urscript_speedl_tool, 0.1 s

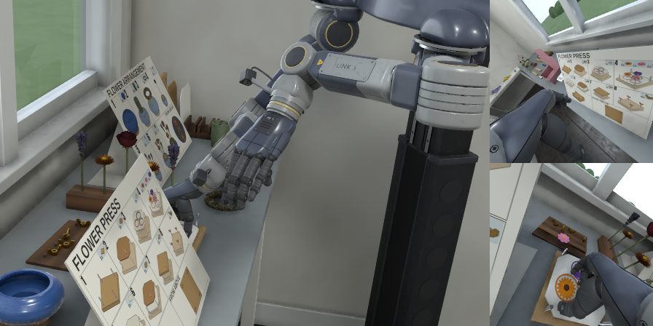R -106 687 1271, -4 99 -13, -95 0 31, 39, tips 15 10 125, 15 84 126, 6 43 74, -10 40 66, -22 39 59. L 48 464 1049, -1 100 1, 59 0 81, 96, tips 15 12 123, 21 -106 124, 4 -106 125, -13 -107 122, -28 -104 102. Base. Camera 730, 3 37 93, 100 -9 0

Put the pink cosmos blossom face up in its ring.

speedl(in_tool([0.007, 0.000, -0.050, 0.00, 0.00, 0.00]), a=5) # right
rq_move(152) # right
set_thumb([0.000, 0.000, 0.000]) # right
set_index([0.000, 0.000, 0.000]) # right
set_middle([0.000, 0.000, 0.000]) # right
set_ring([0.000, 0.000, 0.000]) # right
set_little([0.000, 0.000, 0.000]) # right
speedl(in_tool([0.000, 0.000, 0.000, 0.00, 0.00, 0.00]), a=5) # left
rq_move(0) # left
set_thumb([0.000, 0.000, 0.000]) # left
set_index([0.000, 0.000, 0.000]) # left
set_middle([0.000, 0.000, 0.000]) # left
set_ring([0.000, 0.000, 0.000]) # left
set_little([0.000, 0.000, 0.000]) # left
set_base([0.000, 0.000, 0.00])
